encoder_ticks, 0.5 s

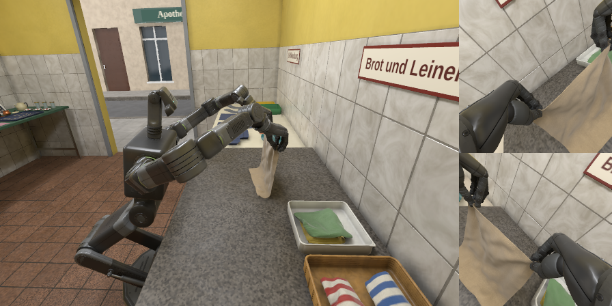R joints 140 41 -104 92 -81 55 -143, 590 -115 240, 14 21 -97, 92 34 21, 0, tips 13 42 124, 21 49 125, 5 49 126, -13 47 122, -28 49 109. L joints 127 41 -85 94 83 -70 45, 590 123 239, 17 -15 -97, -95 24 -20, 0, tips 15 -40 125, 21 -50 126, 6 -48 126, -13 -47 122, -28 -49 109. Torso joints 170. Base. Camera 382 -972 604, 1 91 -41, 100 -3 -3
3635,2510,859,3097,1131,2669,420,0,13,42,124,21,49,125,5,49,126,-13,47,122,-28,49,109,3489,2512,1084,3117,2996,1249,2562,0,15,-40,125,21,-50,126,6,-48,126,-13,-47,122,-28,-49,109,170,0,0,2048

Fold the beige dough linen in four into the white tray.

3573,2464,856,3005,1148,2665,359,0,20,76,106,19,29,116,5,37,120,-13,47,122,-28,49,109,3451,2470,1059,3027,3007,1275,2505,0,20,-77,106,19,-29,115,5,-37,120,-13,-48,122,-27,-49,109,171,0,0,2048
